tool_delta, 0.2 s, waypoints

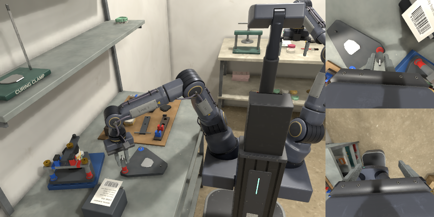R 633 487 1247, 0 100 0, 96 0 -27, 110. L -219 723 769, 0 100 0, -90 0 -44, 26. Base. Camera 799, -4 53 85, 100 7 0

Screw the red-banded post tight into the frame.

R500500500 L501500501500500500500 B500500499
